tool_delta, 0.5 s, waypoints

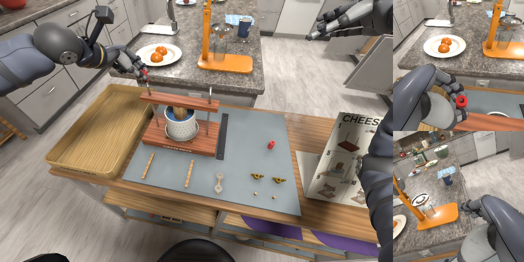R 292 157 450, -67 58 46, 57 0 82, 96, tips 15 -12 123, 21 106 124, 4 106 125, -13 107 122, -28 104 102. L -165 292 470, 57 81 15, 22 3 -98, 12, tips 14 -32 124, 24 -59 125, 7 -60 125, -10 -43 56, -22 -41 51. Base. Head 2 51. Camera 596, 0 77 63, 100 0 0

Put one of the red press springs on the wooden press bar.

R500500500t500500500 L490500514499500499488t500489497i499505499m499506497r500500500l500500500 B500500500 E500500
